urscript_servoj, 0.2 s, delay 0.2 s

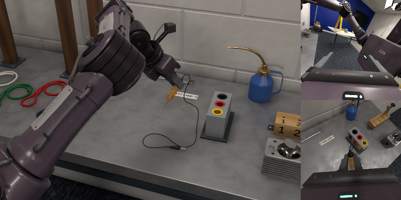R joints 130 28 -137 74 -72 5 -22, 664 -360 170, 40 -42 -82, -54 -83 16, 16. L joints 59 55 -37 111 -62 65 -104, 363 65 275, -48 -87 -11, -85 43 29, 110. Torso joints 554. Camera -248 -631 782, 76 29 -58, 35 -94 -2
servoj([2.2748, 0.4911, -2.3904, 1.2973, -1.2578, 0.0858, -0.3797]) # right
rq_move(217) # right
servoj([1.0359, 0.9535, -0.6502, 1.9395, -1.0793, 1.1320, -1.8181]) # left
rq_move(0) # left
set_torso([0.554])

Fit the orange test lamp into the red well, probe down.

servoj([2.2159, 0.6512, -2.2841, 1.4141, -1.2241, -0.4198, -0.3081]) # right
rq_move(255) # right
servoj([1.0349, 0.9541, -0.6517, 1.9397, -1.0792, 1.1314, -1.8203]) # left
